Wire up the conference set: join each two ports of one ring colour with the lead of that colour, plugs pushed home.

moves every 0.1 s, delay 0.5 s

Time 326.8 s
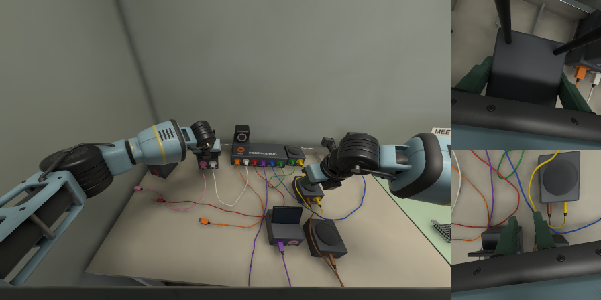C540 R572607333496594534599500513024e639549268 L480616381497586552600500507090e424563305 E500540

B485464490
B485463490
B485464491
B486467492
B488470492
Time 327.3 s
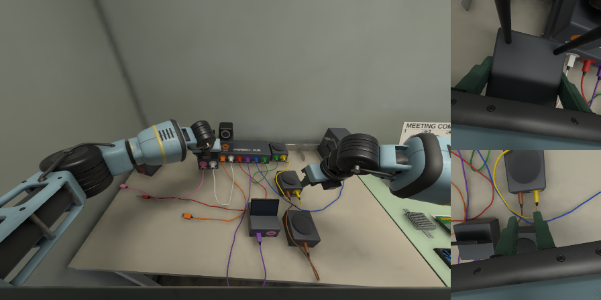C540 R572607333495594534599500513024e637549270 L480616382496586552600500507090e422563305 E500540

B489473493
L499499500 B490477494
B492482495
B495487496
B497493498
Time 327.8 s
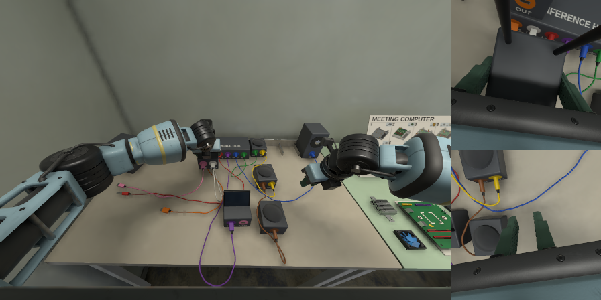C540 R572607333495594534599500513024e639549269 L479616382496586552600500507090e423563305 E500540

hold
hold
hold
hold
hold
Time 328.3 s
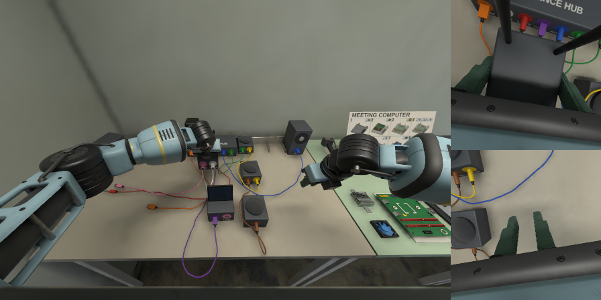C540 R572607333495594534599500513024e637549270 L479616382496585552600500507090e422563305 E500540

L501510495
L501523492
L501529491
L501524494
L501520496
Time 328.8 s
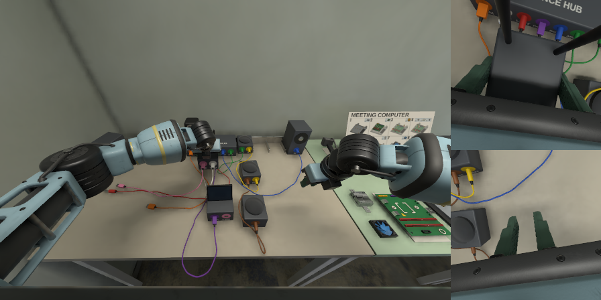C540 R572607333495594534599500513024e637549270 L480616382496586552600500507090e422563305 E500540

L501517497
L501515498
L500514498
L500508499
hold
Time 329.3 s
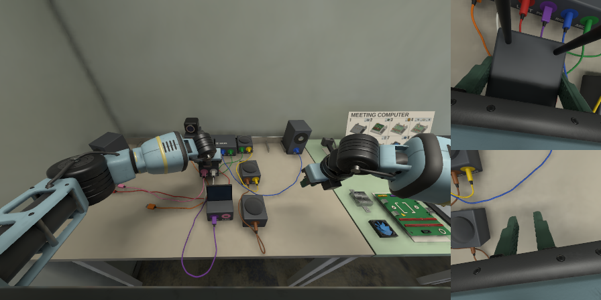C540 R572607333495594534599500513024e637549270 L480628379496586552600500507090e422570304 E500540

hold
hold
L499504499499500500520
hold
hold
